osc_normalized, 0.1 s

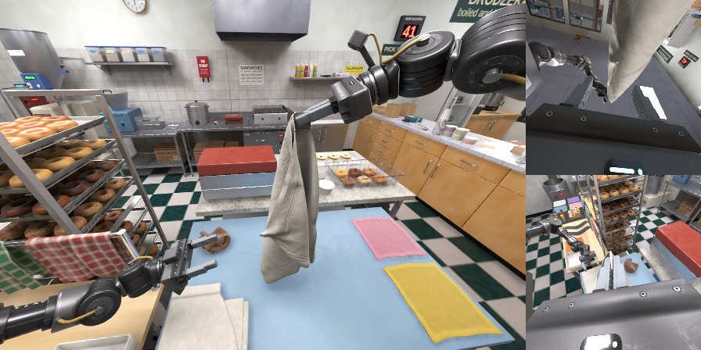R 504 -180 1565, 38 80 -47, 92 -36 14, 3. L 457 56 1238, 0 -97 26, 100 0 -1, 70. Base. Head -12 32. Camera 139 -18 1661, 83 -17 -52, -20 -98 0

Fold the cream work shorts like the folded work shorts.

[0.000, 0.000, 0.000, 0.000, 0.000, 0.000, 1.00, 0.000, 0.000, 0.000, 0.000, 0.000, 0.000, -0.27, 0.000, 0.000, 0.000, 0.000, 0.000]
